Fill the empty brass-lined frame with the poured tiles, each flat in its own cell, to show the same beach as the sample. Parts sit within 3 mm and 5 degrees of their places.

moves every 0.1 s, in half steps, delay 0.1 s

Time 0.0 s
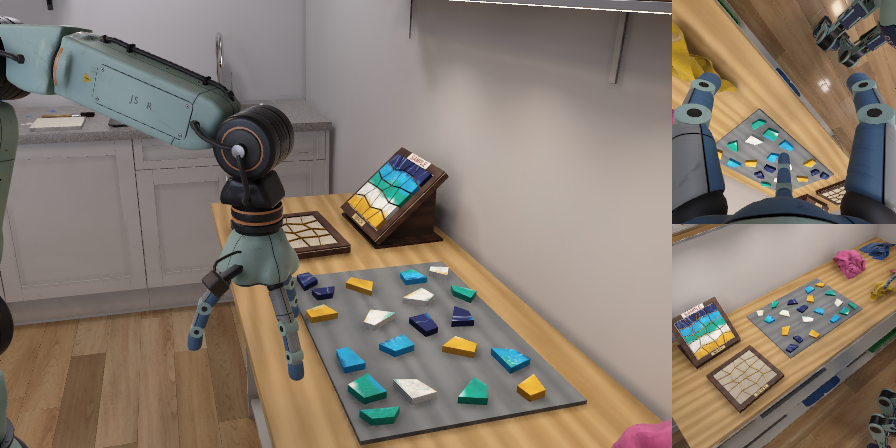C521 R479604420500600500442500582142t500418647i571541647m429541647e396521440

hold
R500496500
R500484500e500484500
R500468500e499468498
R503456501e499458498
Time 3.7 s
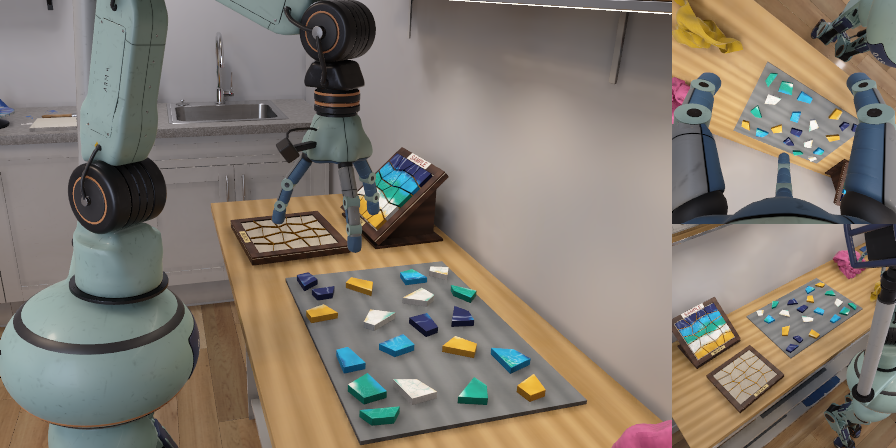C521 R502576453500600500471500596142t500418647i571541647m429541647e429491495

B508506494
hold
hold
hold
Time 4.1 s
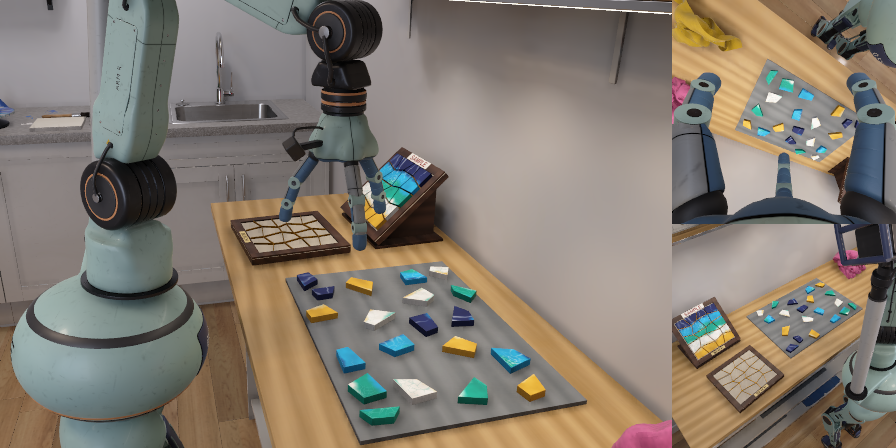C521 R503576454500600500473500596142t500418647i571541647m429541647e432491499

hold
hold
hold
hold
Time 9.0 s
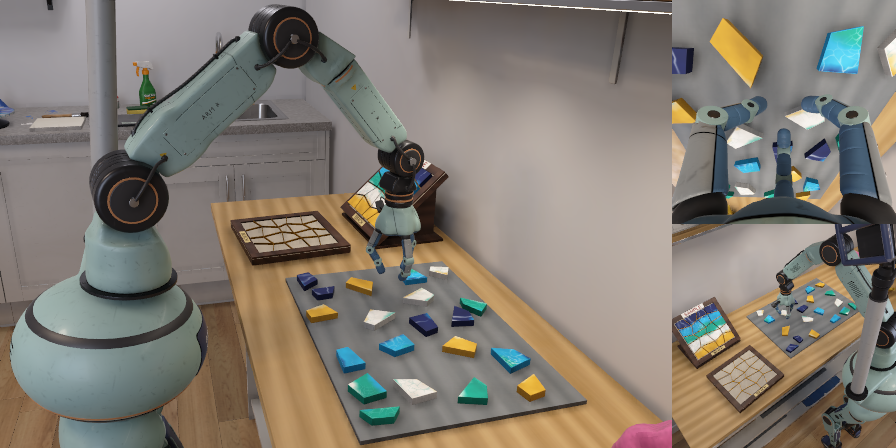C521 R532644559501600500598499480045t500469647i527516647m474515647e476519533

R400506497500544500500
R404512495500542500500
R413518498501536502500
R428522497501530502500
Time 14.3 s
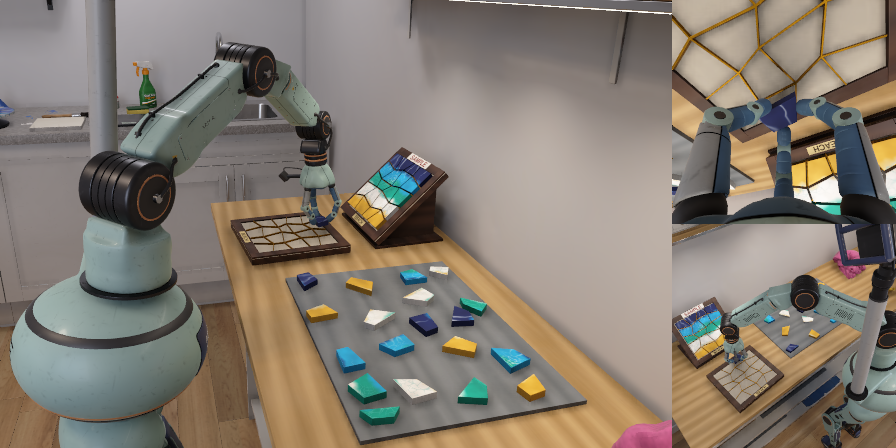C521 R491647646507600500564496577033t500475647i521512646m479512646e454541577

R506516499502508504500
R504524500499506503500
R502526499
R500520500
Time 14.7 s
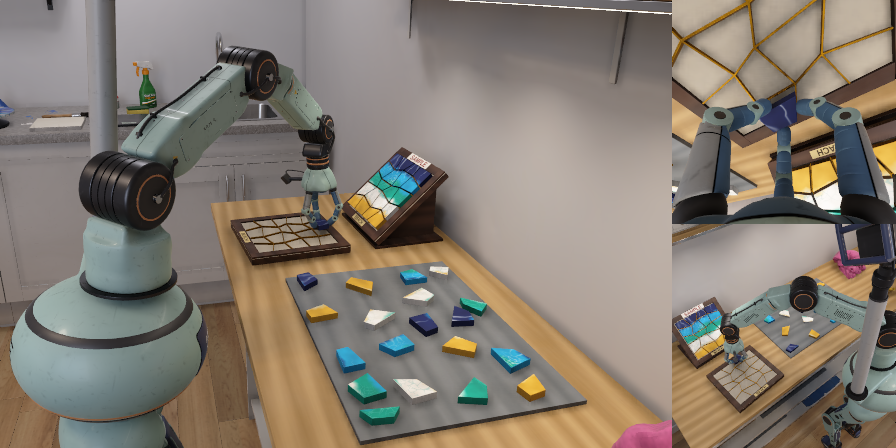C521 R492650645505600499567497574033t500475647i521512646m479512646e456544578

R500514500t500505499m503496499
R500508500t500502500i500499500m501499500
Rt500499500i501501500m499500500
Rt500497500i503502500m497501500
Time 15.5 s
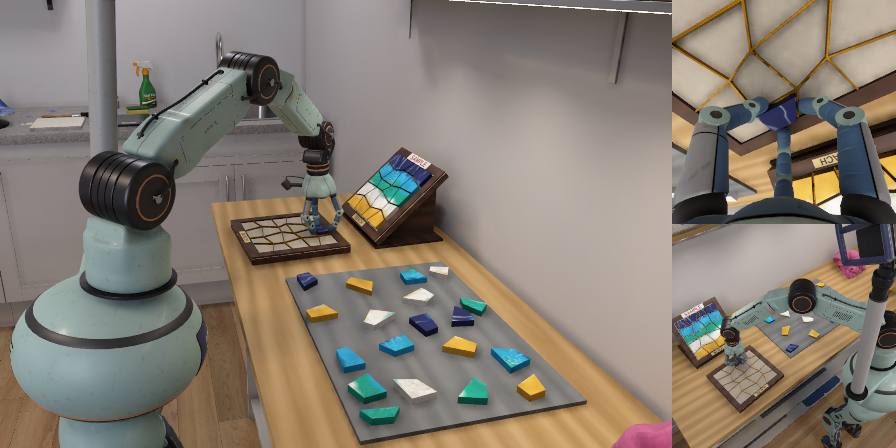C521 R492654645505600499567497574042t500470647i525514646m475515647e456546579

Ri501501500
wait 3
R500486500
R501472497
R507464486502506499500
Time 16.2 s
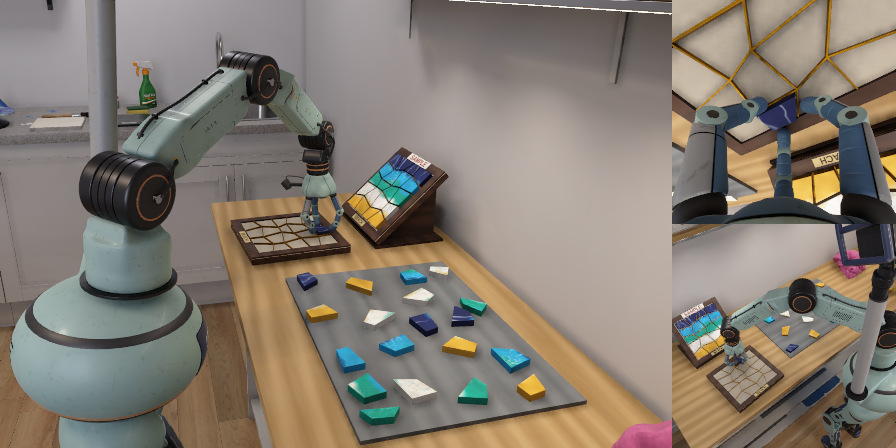C521 R492652645505600499567497574044t500470646i526515646m474515647e456545579

R514466472502514499500t500496500i504502500m496502499
R523472454501524502500
R532482435501532502500m497502500
R540492418501540502500
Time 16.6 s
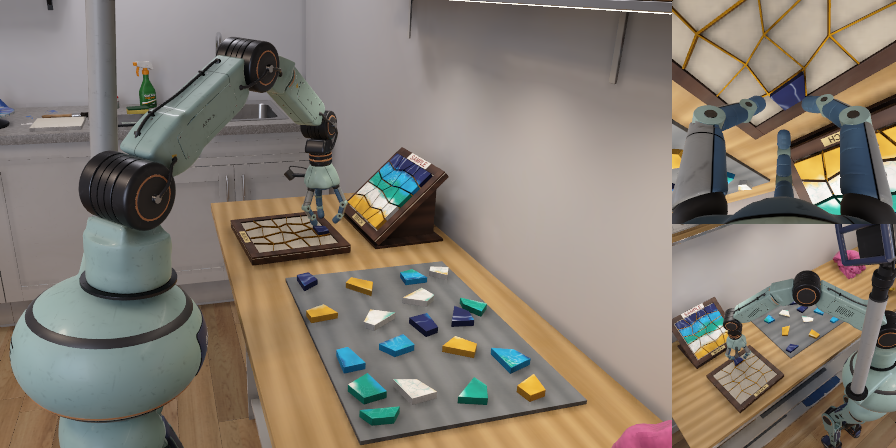C521 R495645639505600500574496567049t500467646i528516646m472516646e457537574

R544496408501546502500
R547500404503548501500
R547500404503548501500
R545500405501546502500
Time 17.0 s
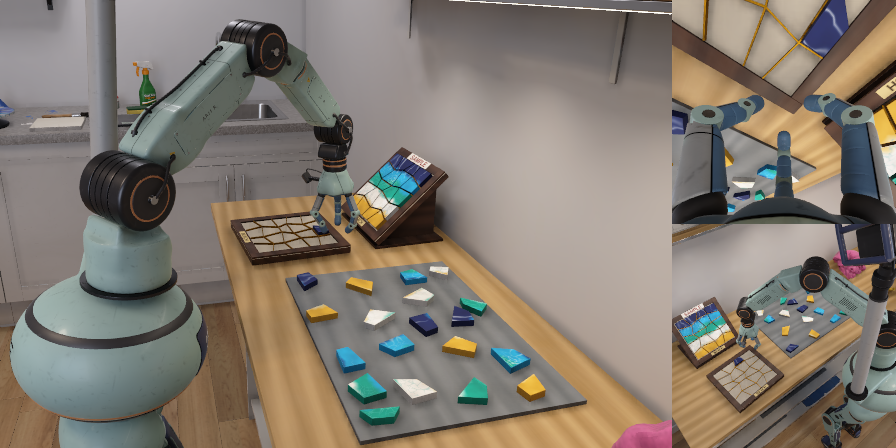C521 R504644620504600500592496538052t500466646i530517646m470517647e462528563

R547500404501546502500
R547500404501548502500
R545500405501548502500
R547500404501548502500
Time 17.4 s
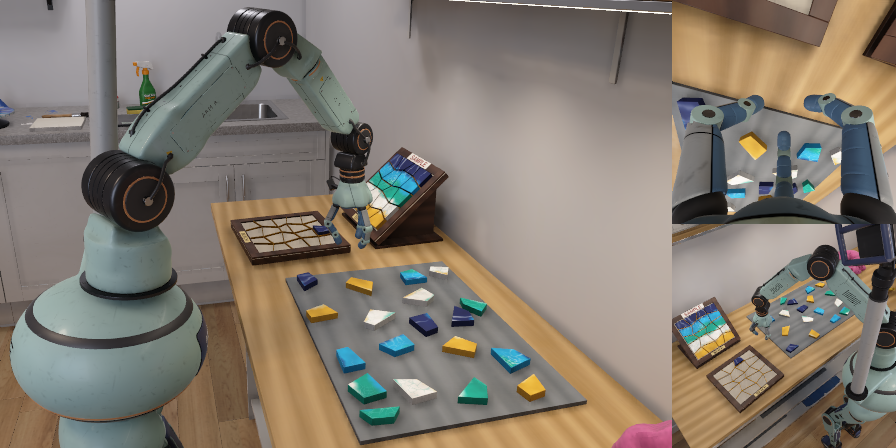C521 R514644599503600501600497503052t500466646i530517646m470517647e467523552

R548500403501548502500
R547500404500546500500
R547500404500548500500
R547500404501548502500
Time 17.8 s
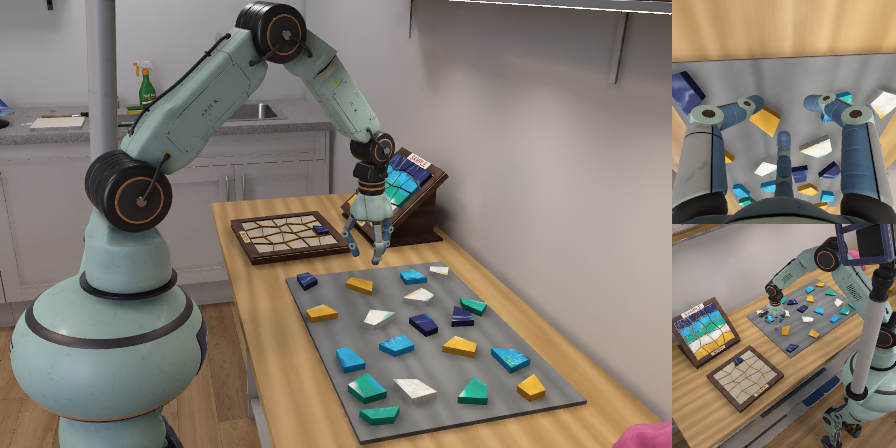C521 R524644578502600501595498468052t500466646i530517646m470517647e472520541

R545502405499546503500
R547500404498548501500
R547502404500548500500
R545506405500546500500
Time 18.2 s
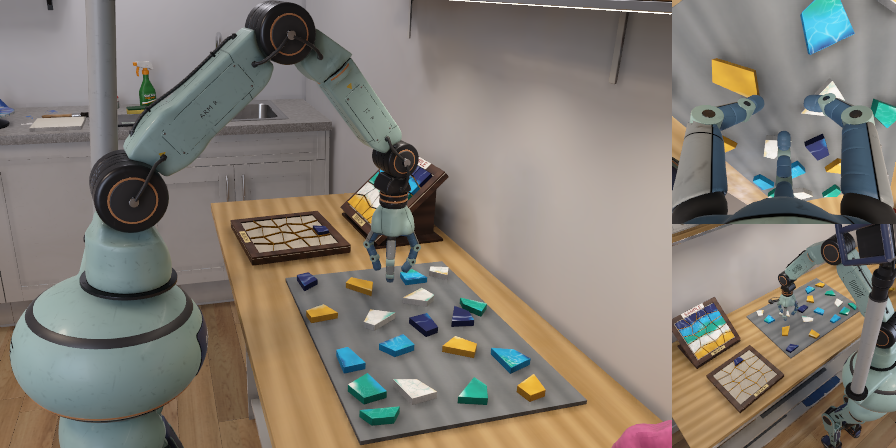C521 R534644556501600501576500435052t500466646i530517646m470517647e477519531

R546512407498546501500
R541518416498542501500
R534522430500534500500
R523522450500524500500
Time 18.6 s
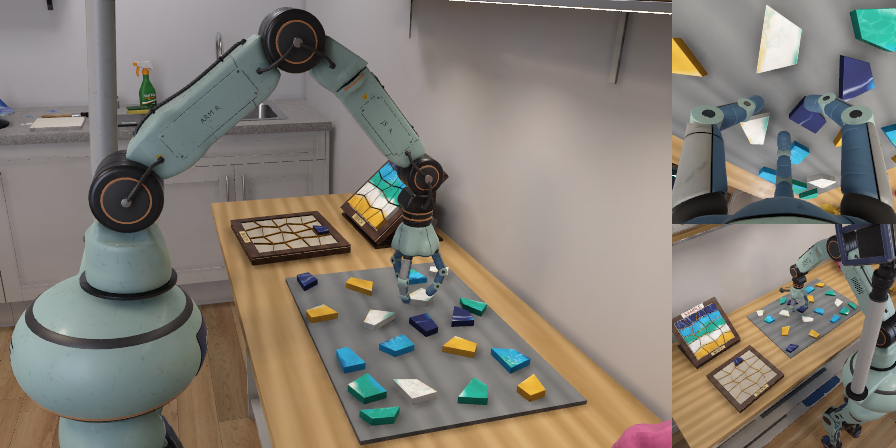C521 R543647536500600501550501413052t500466646i530517646m470517647e483522521

R516516468500516500500
R510510482498510501500
R504504494
R501500497499502498500
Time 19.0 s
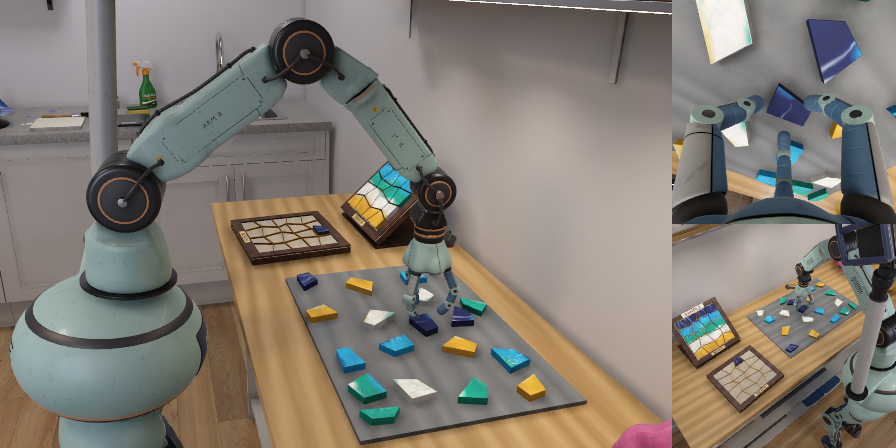C521 R547650528500600501537501407052t500466646i530517646m470517647e486525517

hold
R500500500
hold
hold
hold
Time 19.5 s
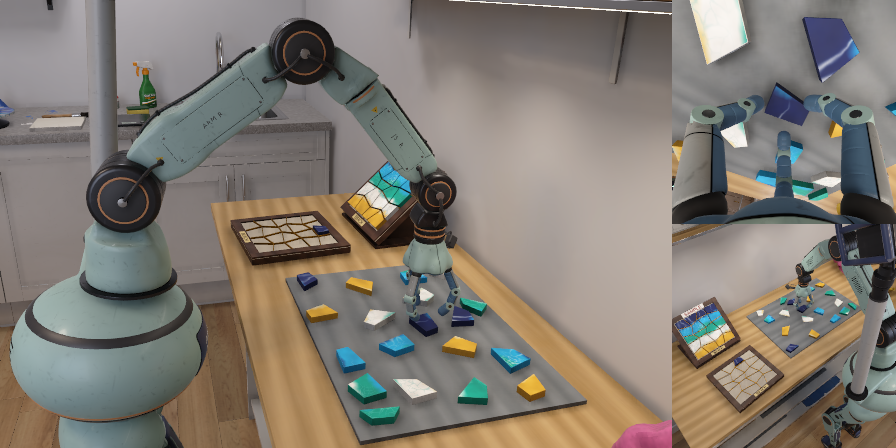C521 R547651527500600501536500407052t500466646i530517646m470517647e486525517

R498510501499500503500
R498520501
R498526501
R500524500t500504500i496498500m504497500
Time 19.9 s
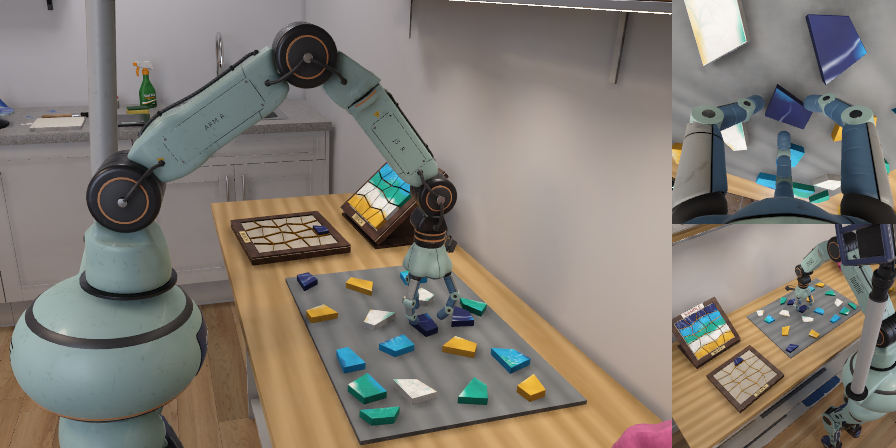C521 R547653527499600500536500407052t500466646i530517646m470517647e487527518

R500518500
R500510500t500504500i496498500m504497500
R500504500t500504500i496498500m504498500
Rt500504500i496498500m505498500
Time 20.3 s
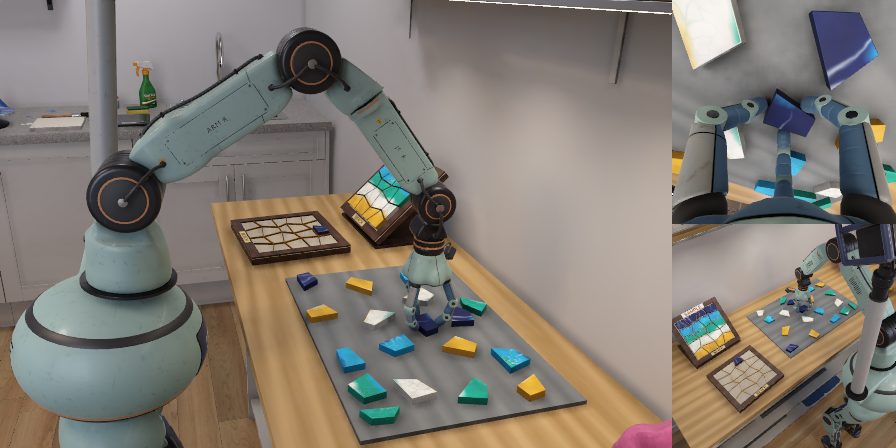C521 R547657527499600500536500407043t500470646i526515646m474514647e489529518

Rt500504500i499499500m501500500
Rt500504500i501500500
Rt500502499i496498498m505497498
Rt500504498i491495497m510495496
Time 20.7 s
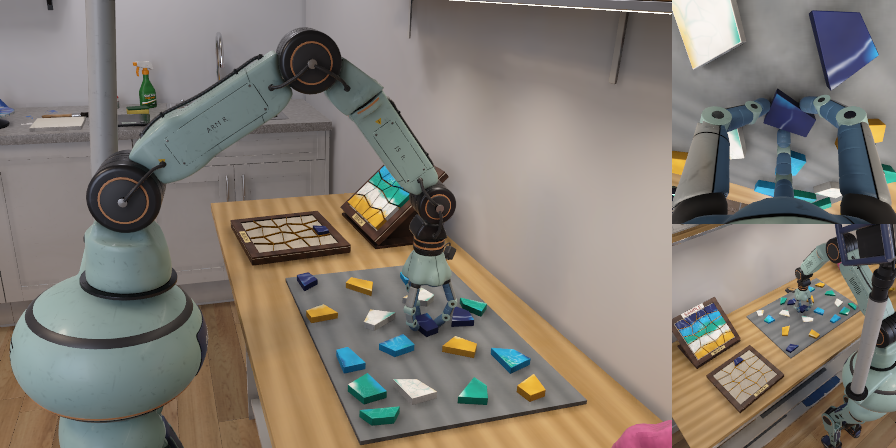C521 R546657528499600500536500407040t500474647i526515647m475514647e489529518

hold
R500498500
R500486500i492497498m508497498
R498472501
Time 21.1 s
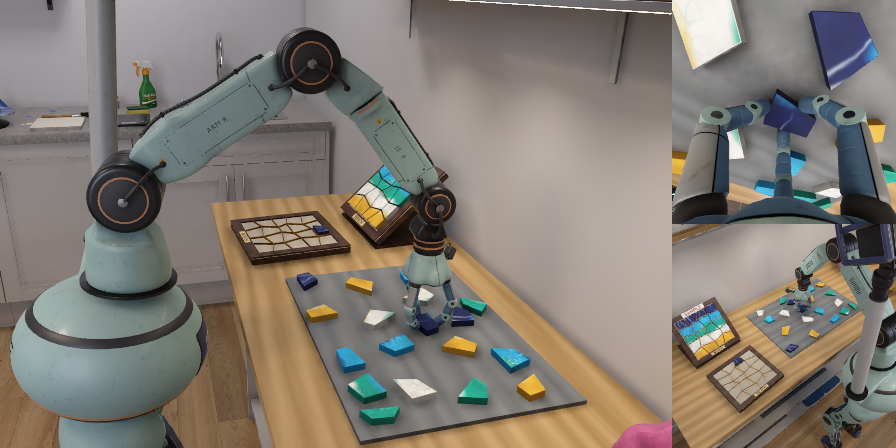C521 R546656527499600500536500407038t500474646i525513646m476513646e489529518

R494466507500494500500
R490464518498484501500
R484466533498472501500i491498497
R479470545500462500500
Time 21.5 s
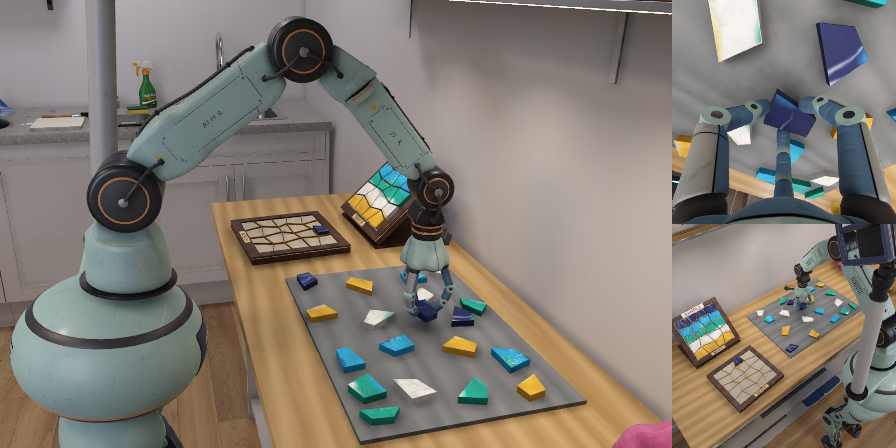C521 R545649530499600500544500410038t500474646i525513647m476513647e486525518

R470478555500454500500
R469482562500448500500
R466490566498444501500
R468496565497444499500
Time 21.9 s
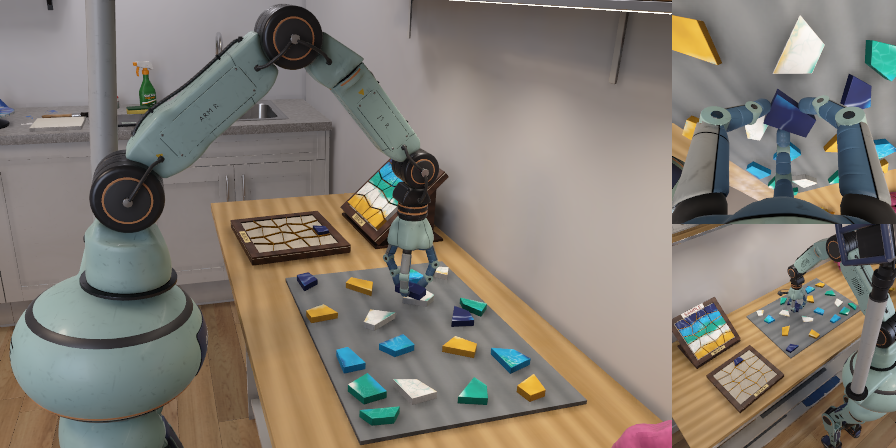C521 R539644543500600499573499432038t500474646i524514646m476513647e480520524

R468500565500444500500
R467500563500446500500
R466500566498444501500
R466500566498444501500
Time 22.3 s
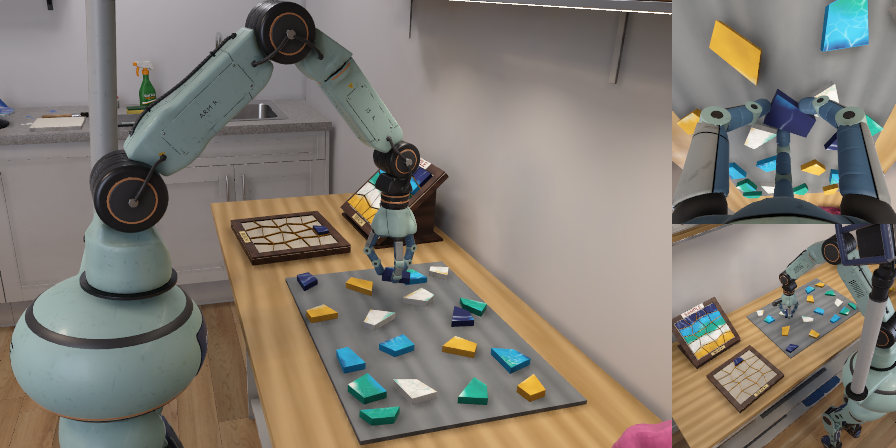C521 R532644557501600498595498469038t500474646i524514646m476513647e476519531

R468500565500444500500
R468500565500444500500
R467500563498446501500
R466500566498446501500m509498497
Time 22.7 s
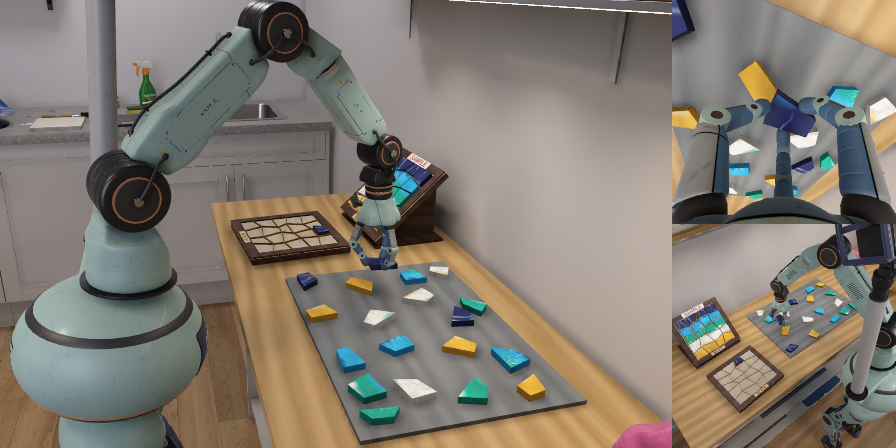C521 R525644572502600497599498511038t500474646i524514646m476513647e473519539

R466500566498444501500
R467500563498444501500
R467498563498444501500
R468498565498446501500
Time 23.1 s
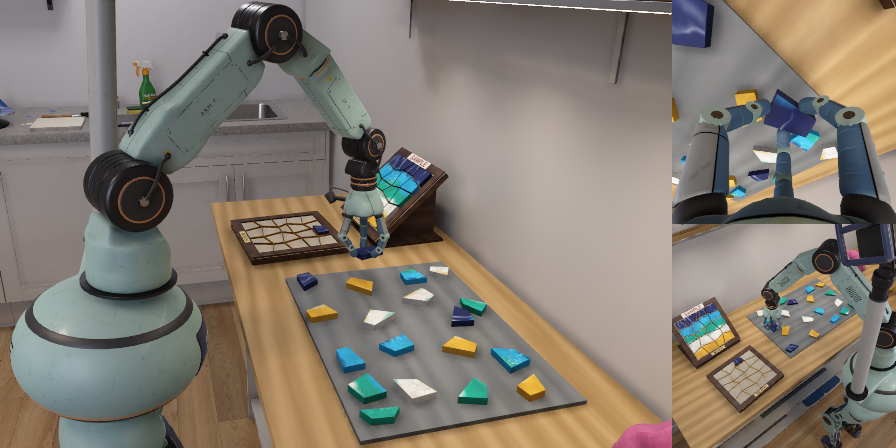C521 R518644586503600496586499552038t500474646i524514646m476513647e469520546

R466500566498446501500
R466500566498444501500
R467500563498444501500
R468500565498444501500
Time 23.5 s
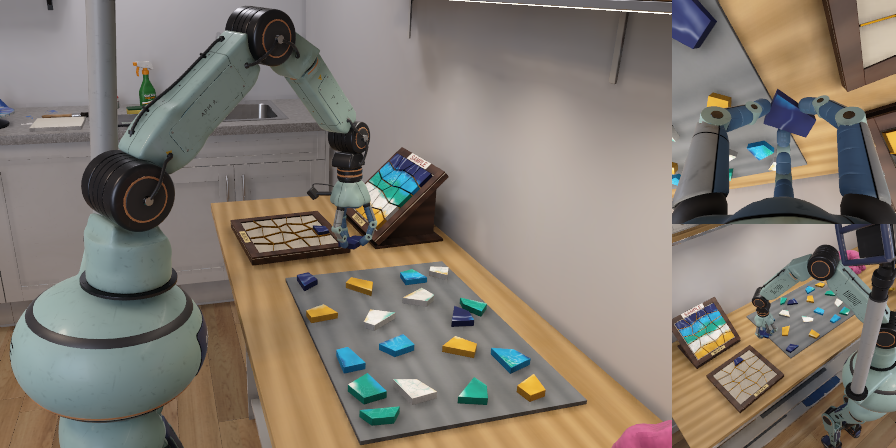C521 R511644601504600496556501583038t500474646i524514646m476513647e465522554

R468500565498446501500
R466500566498446501500
R465500564498446501500
R467500563496446502500
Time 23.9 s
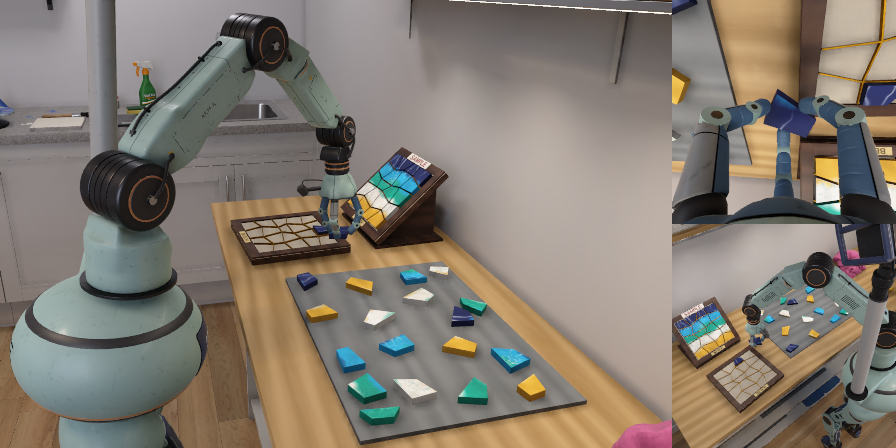C521 R503644615505600496517503598038t500474646i524514646m476513647e462526561

R473504556497452499500
R477510546498460501500
R482512532498470501500
R488514523500480500500
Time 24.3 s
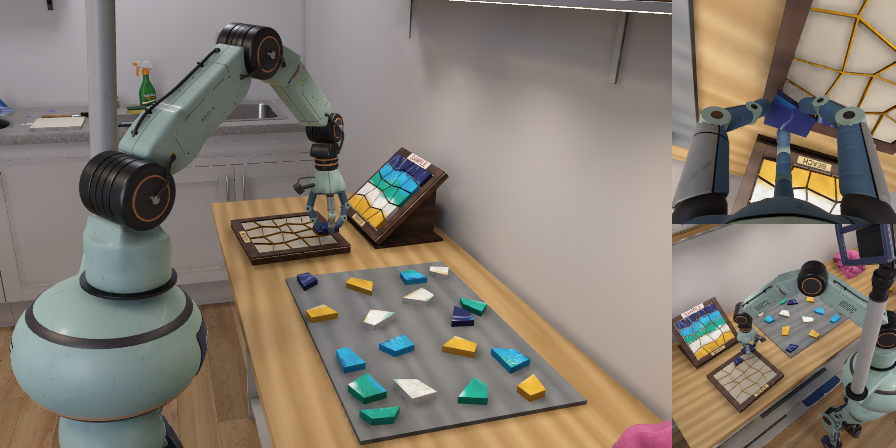C521 R498645627506600495483506598038t500474646i524514646m476513647e458531568

R493510514500490500500
R498504505500496500500t500502499i491498497m509498497
hold
hold
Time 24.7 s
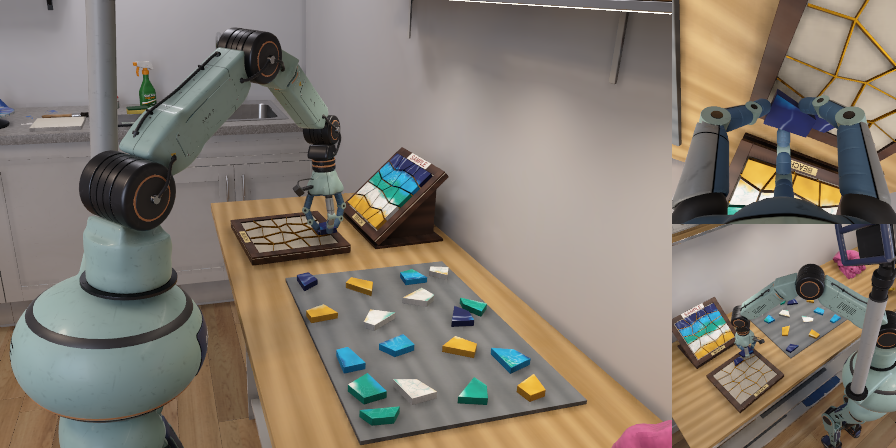C521 R497647629506600495476506597038t500474646i524514646m476513647e458533570

Rt500502500
hold
hold
R501508497503498501500
R505516496503496503500m510499497
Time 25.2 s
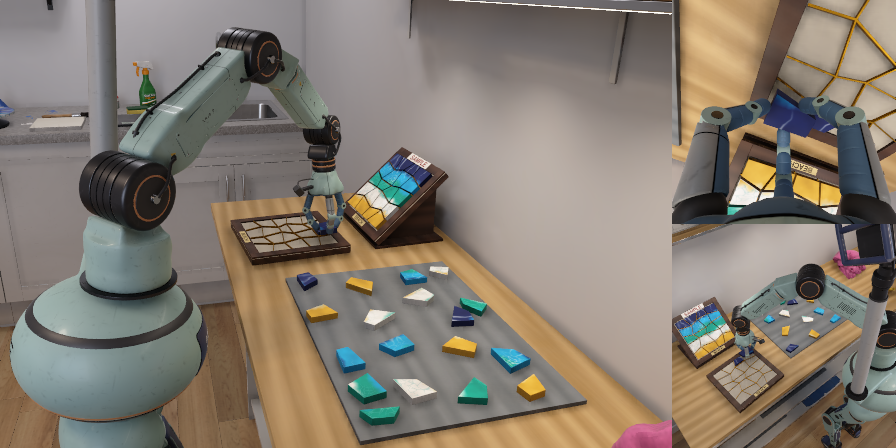C521 R497647629506600496476506597038t500474646i524514646m476513647e458533570

R503522497503498503500
R502526499
R500522500
R501514502i493499498m507498498
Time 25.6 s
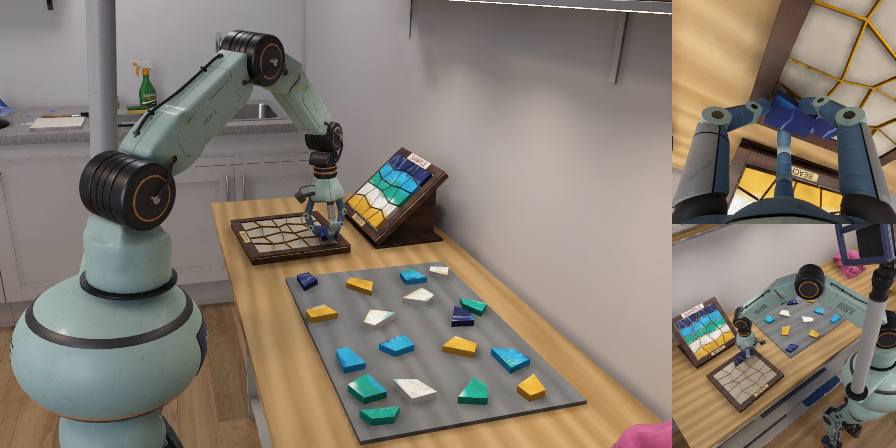C521 R497651628505600498474503597038t500474646i524514646m476514647e459535570

R501506502t500501500i498500500m502499500
Rt500499500i501501500m499501500
Rt500497500i503502500m497502500
Rt500495500i505503500m496503499
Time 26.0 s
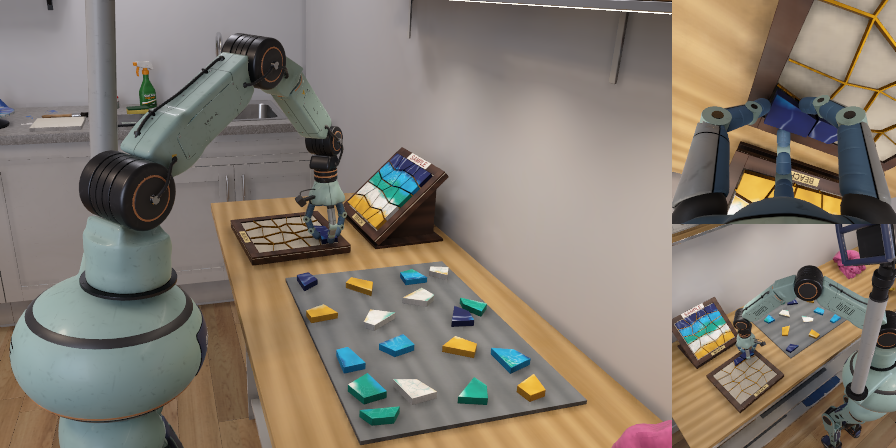C521 R497653629505600498474503597039t500474646i525514646m475514647e460536571

hold
R497502499t500497500
Rt500498500i500501500
hold
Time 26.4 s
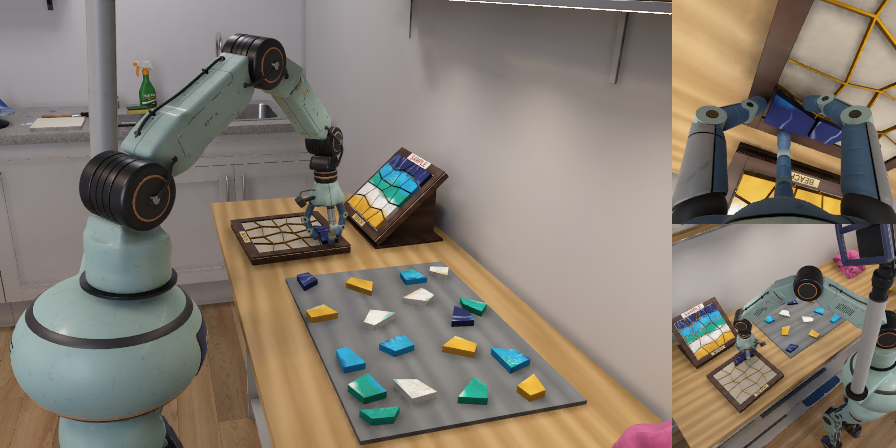C521 R497654629505600498474503597049t500469646i529516646m471516646e460536571

hold
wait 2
R500496500t500497500i502501500m498501500
R500494500
hold
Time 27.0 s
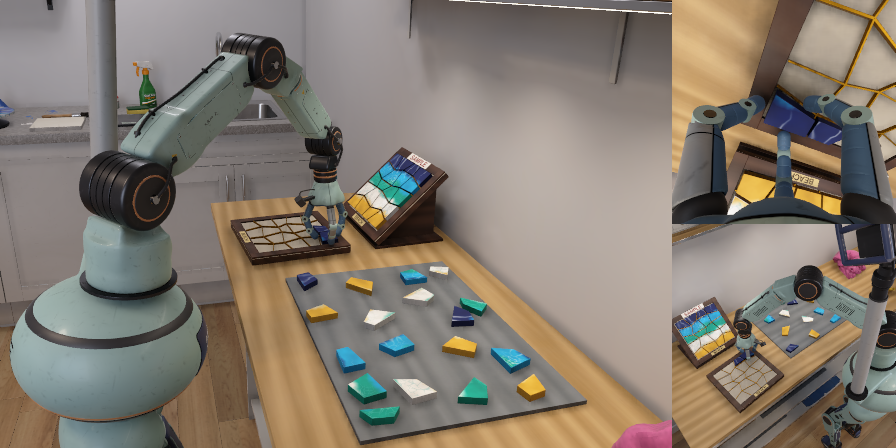C521 R497653629505600498474503597052t500466646i529517646m470517646e460536571

hold
hold
R500486500
R499470498
R499464487500498500500
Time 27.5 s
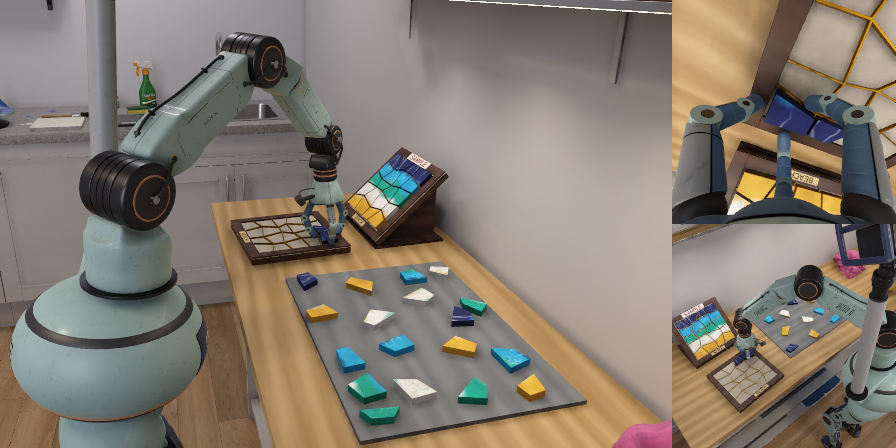C521 R497652629505600498474503597055t500465646i530518646m469518646e459535570

R496466471498496501500
R491476451499494503500t500504499i496497499m505498499
R489486432499492503500t500502500i498499500m502499500
R486494416499490503500t500503500i497498500m504498500
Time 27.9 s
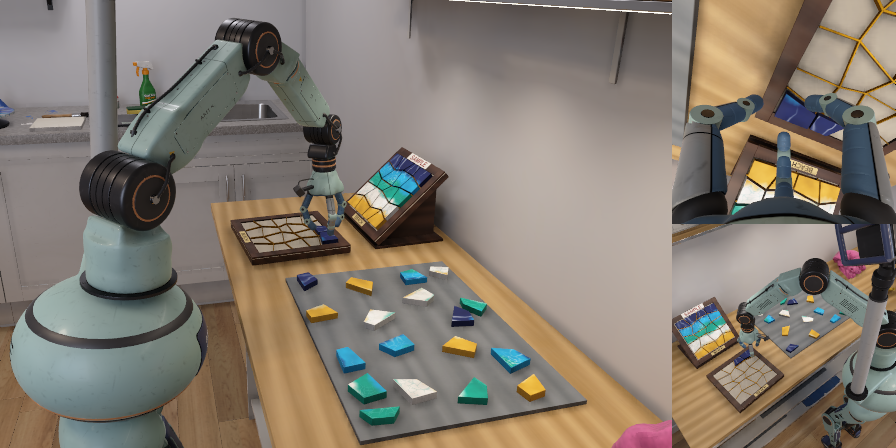C521 R496645623504600498472503596053t500466646i530518646m470517646e458527565

R485498404499490503500t500499501i501500501m499500501
R483500400500490504500
R482502398500488504500t500499500
R483506400499488503500
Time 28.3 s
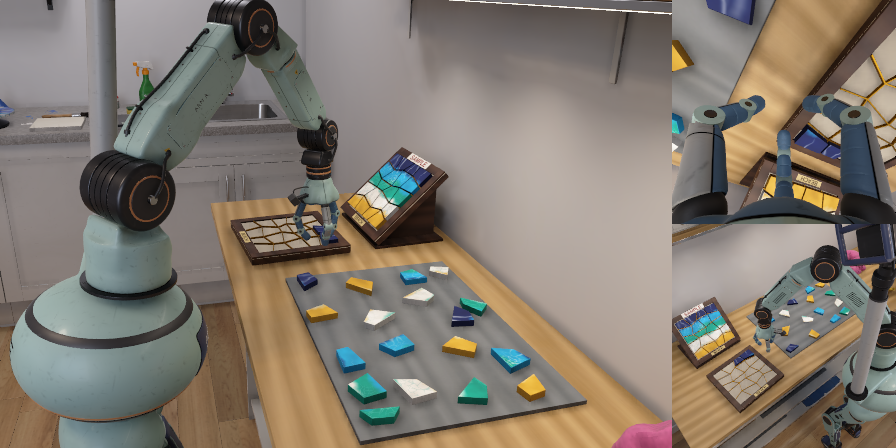C521 R492644602502600499464502593050t500467647i529516647m472516647e457517555

R483512404499488503500
R485518414499490503500
R489522426499492503500
R491520447499494503500
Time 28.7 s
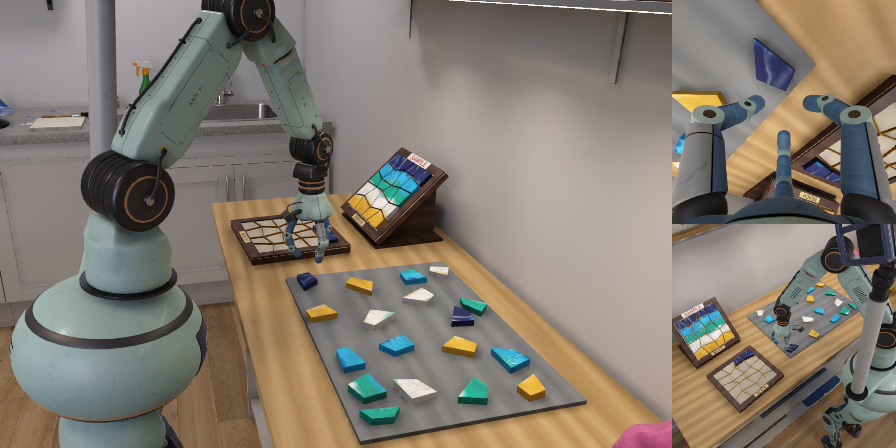C521 R488646582501600499456501590051t500467646i529516647m471516647e457511545

R492518464
R496510482500498500500
R499504492
hold
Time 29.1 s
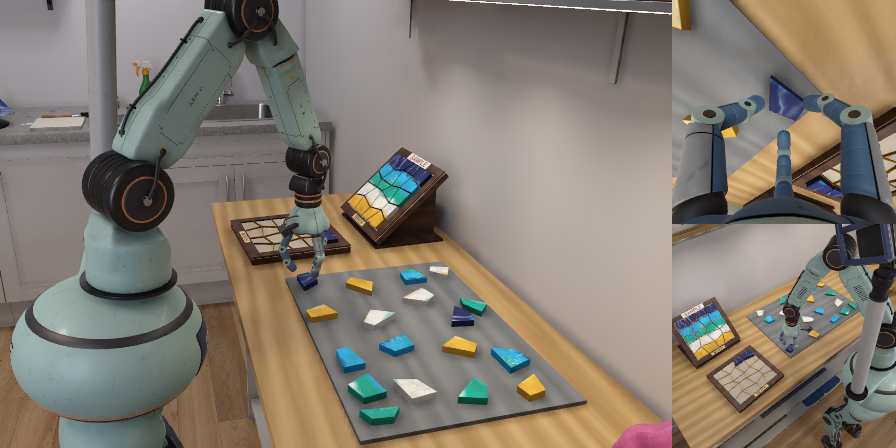C521 R487650573499600500453500588051t500467646i529516647m471516647e459510543

hold
hold
R501510497
R499520494
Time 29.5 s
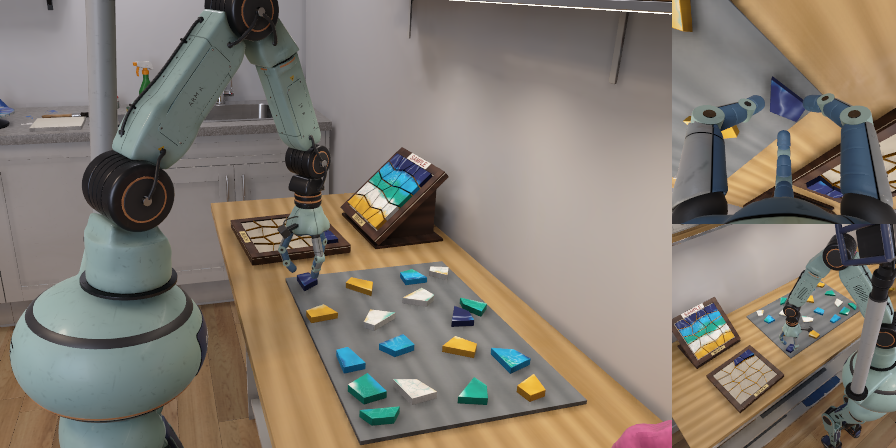C521 R486650573500600500453500588051t500467646i529516647m471516647e459510543

R500526496
R500526500t500505500i495498500m505497500
R500520500
R500510500t500505500i495497500m505497500
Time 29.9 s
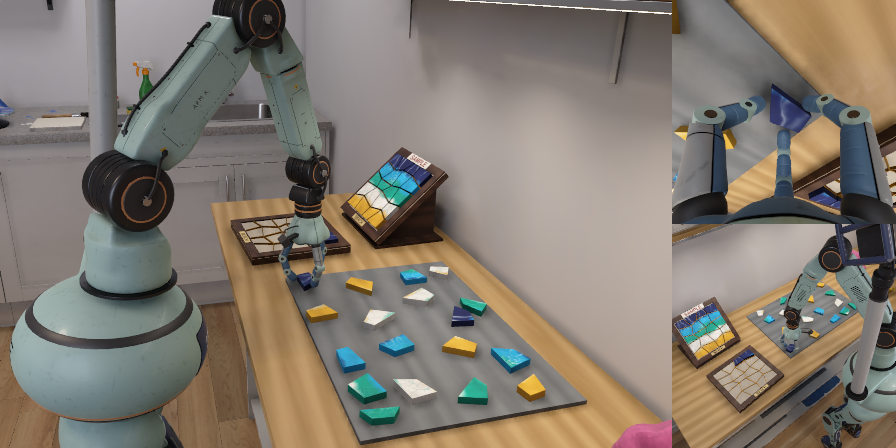C521 R486656572499600499453500588046t500469646i527516647m473515647e462514545

Rt500505500i496497500m505497500
Rt500501500i499499499m502499499
Rt500502499i495497498m506497498
Rt500504498i492496497m508496497
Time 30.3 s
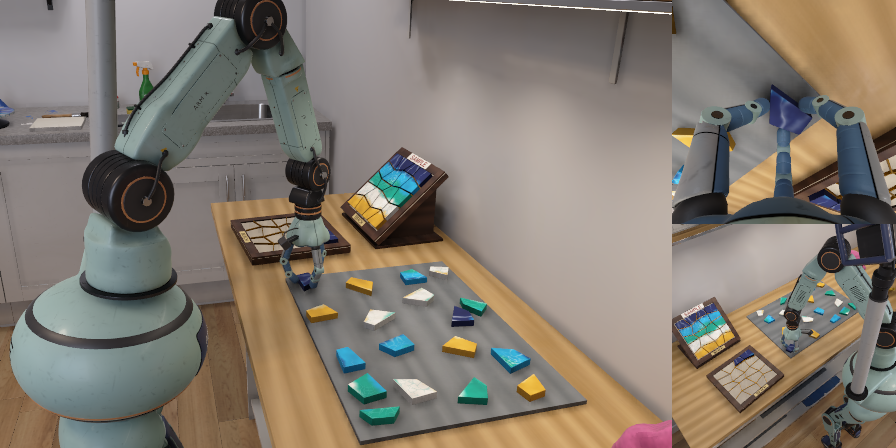C521 R487656572500600500453500588039t500473647i525514647m476513647e462514546

R500498500
R500486500t500503499
R499472503
R499464512500502500500m507498497
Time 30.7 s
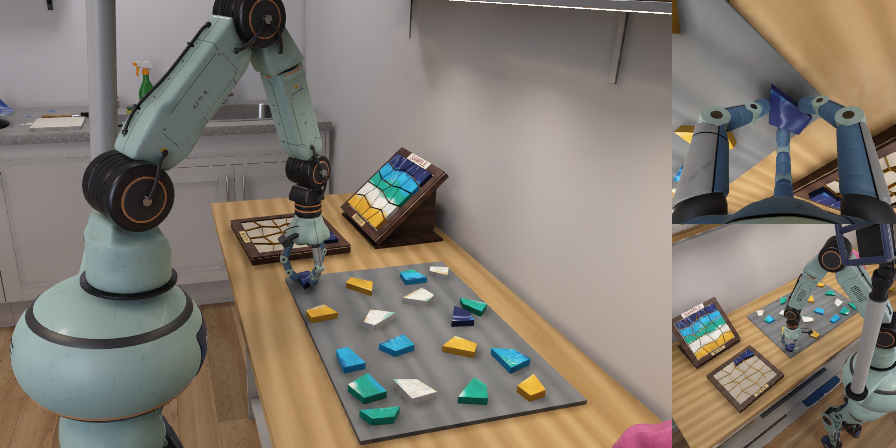C521 R487654572500600500453500588037t500474646i524513646m477512647e462514545

R497464528
R498468554502502499500
R496470574502504499500
R496476592502506499500
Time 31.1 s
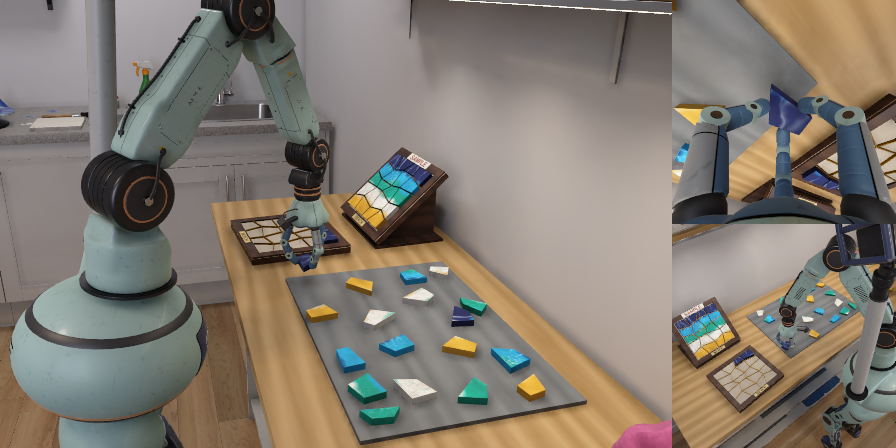C521 R486647581500600500455500589037t500474646i524513646m477512646e457510544

R493484602502506499500m507498498
R493492606502506499500
R494496608501506497500
R494500608501508497500
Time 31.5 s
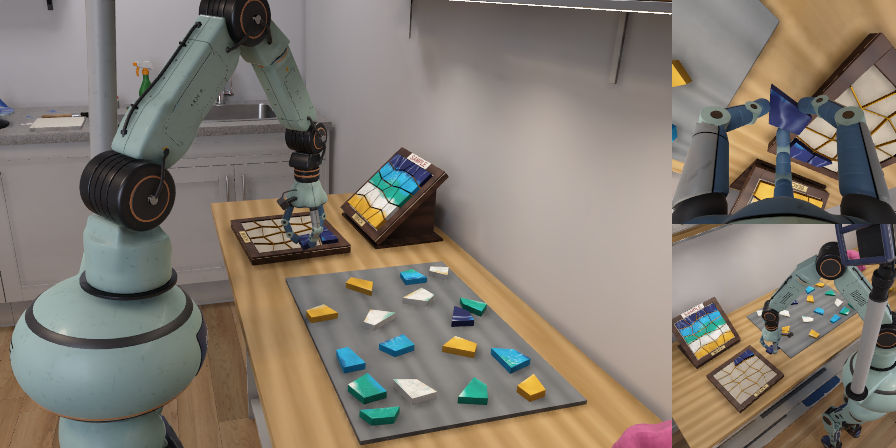C521 R485644603501600501459500591037t500474646i524513646m477512646e454514553

R493500606504506498500
R494500608504506498500
R496500607504506498500
R495502605504506498500
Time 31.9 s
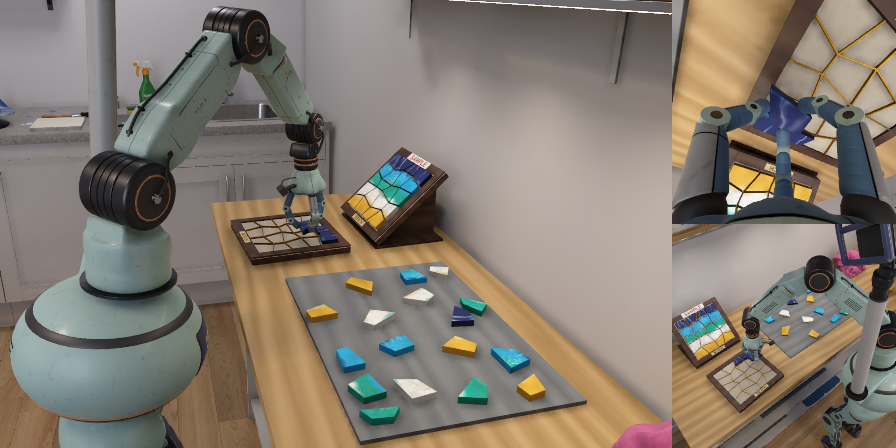C521 R484644627503600501464500593037t500474646i524513646m477512646e453523565

R493500606504506498500m507499498
R494500608504508498500
R494502604503508497500
R494506593
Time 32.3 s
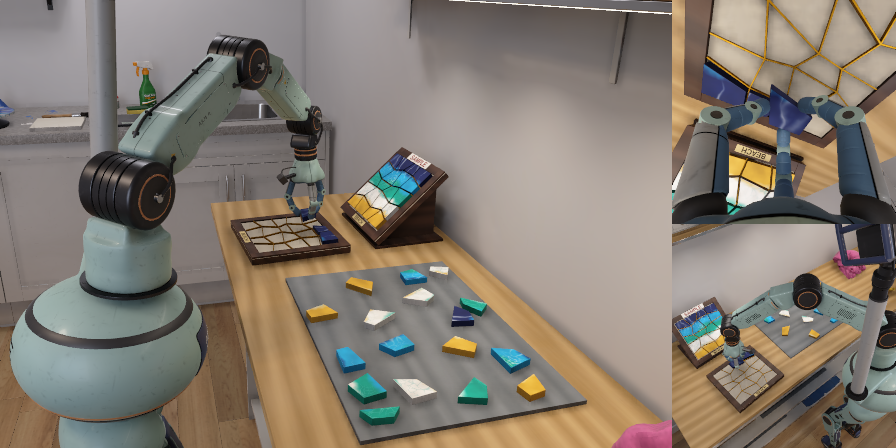C521 R483644650504600502469499595037t500474646i524513646m477513646e451538577

R496510579504504498500
R498514558
R499514538502502499500
R498510521502502499500
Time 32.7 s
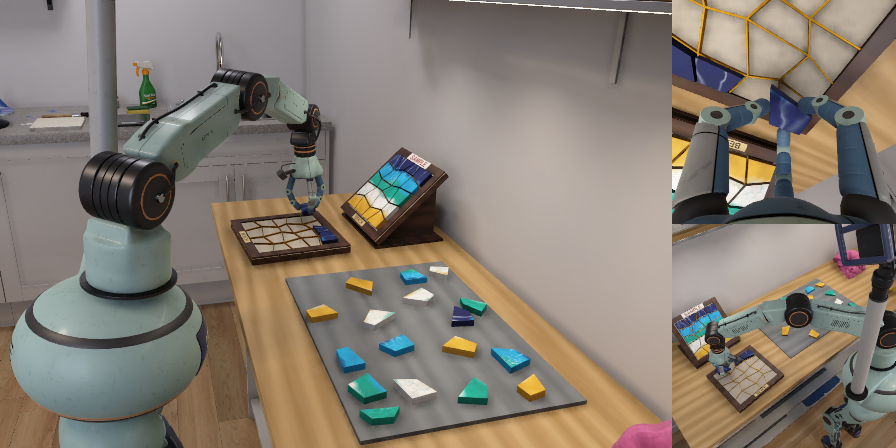C521 R483646666505600502472499596037t500474646i524513646m477513646e449555586

R500504509
hold
hold
hold
hold
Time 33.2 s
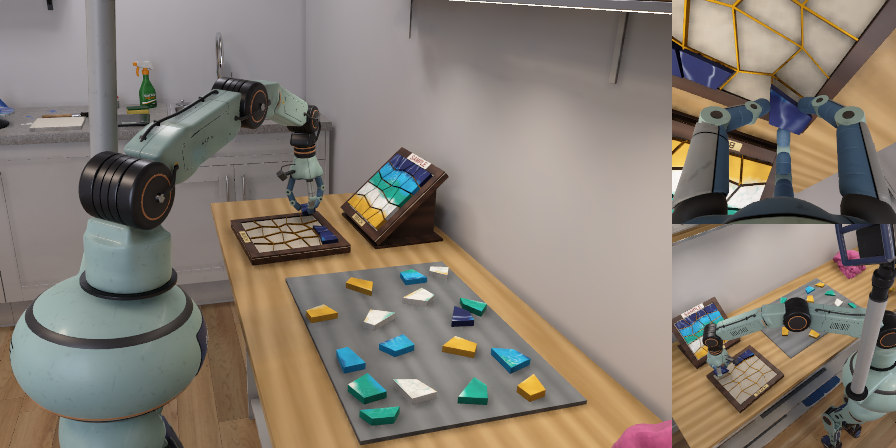C521 R483647668505600503472498596037t500474646i524513646m477513646e449560588

hold
R503508503501500502500
R504516505
R503524503501500502500
R501522502
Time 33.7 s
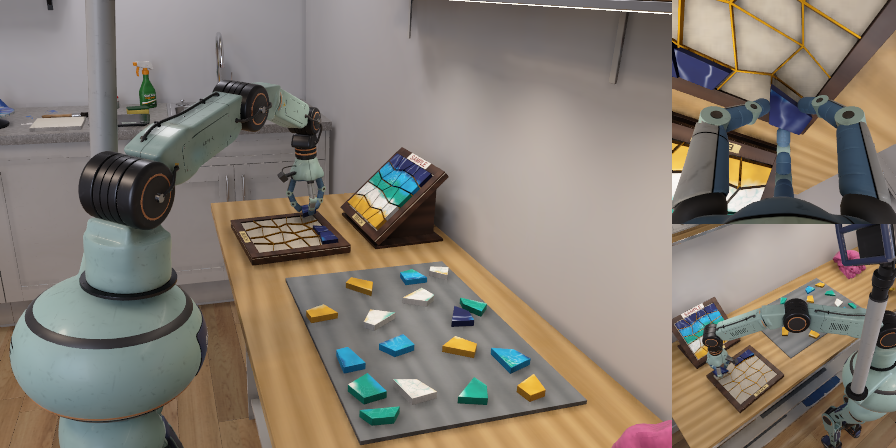C521 R483649668504600503472498596037t500474646i524513646m477513646e449562588

R500520500
R500514500t500502500i494498498m505499499
R500508500t500501500i498499500m502500500
Rt500499500i501501500m499501500
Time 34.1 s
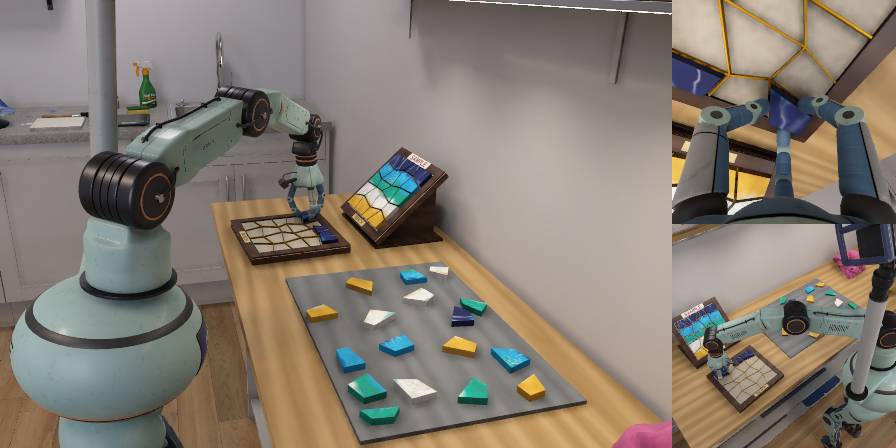C521 R483653668504600504472497596037t500474646i524513646m477513646e450565589

Rt500497500i503502500m498502500
R500502500t500495500i504502500m497502500
Rt500497500
Rt500498500i502501500m497501500
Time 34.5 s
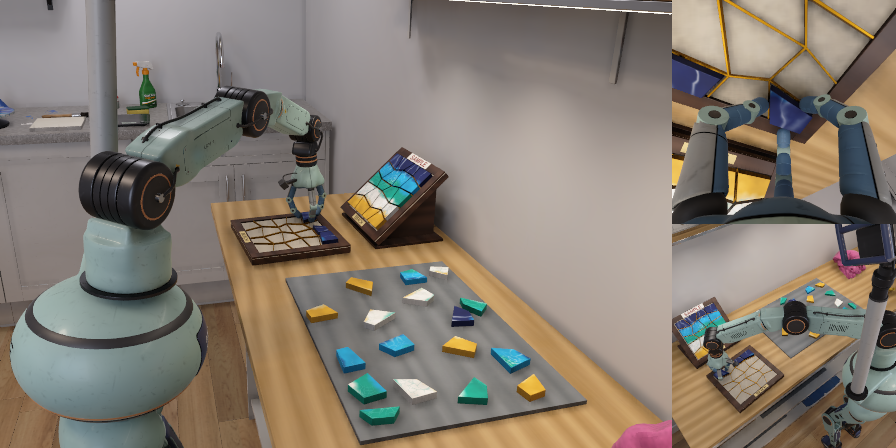C521 R483654668504600504472497596043t500471646i526514646m474514647e450565589

Rt500498500i501501500m498501500
Ri501501500m499501500
Rm499501500
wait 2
R500486500
R501470497
